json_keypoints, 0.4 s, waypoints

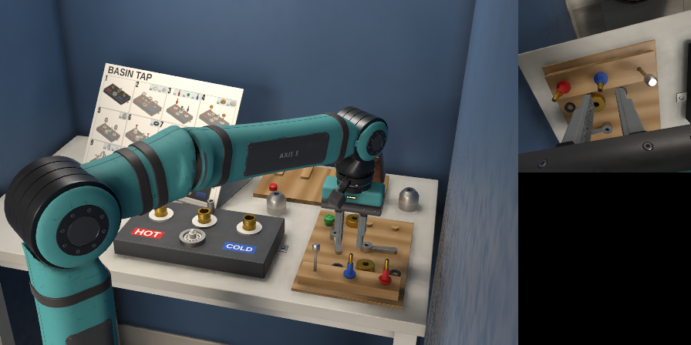R 516 -301 119, 0 1 -100, -3 100 1, 29. Camera -547 -460 837, 84 27 -47, 31 -95 0
{"arm": {"points": [515.6, -301.7, 238.7, 516.6, -325.1, 118.5, 515.0, -276.1, 118.9]}}

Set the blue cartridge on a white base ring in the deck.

{"arm": {"points": [514.5, -305.8, 171.4, 515.5, -330.1, 51.4, 513.9, -281.1, 51.5]}}
